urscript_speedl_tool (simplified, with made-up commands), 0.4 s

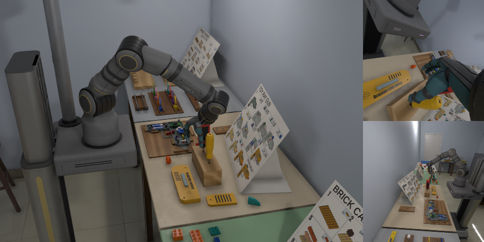R 40 712 1213, -1 100 1, -60 -1 80, 68, tips 12 -1 104, 20 79 105, 5 79 105. Base. Camera 901, 0 46 89, 100 1 0

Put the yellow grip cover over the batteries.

speedl(in_tool([-0.029, -0.170, 0.161, 0.00, -0.01, 0.58]), a=5)
rq_move(40)
set_thumb([0.000, 0.000, 0.000])
set_index([0.000, 0.000, 0.000])
set_middle([0.000, 0.000, 0.000])
set_base([0.000, 0.000, 0.000])
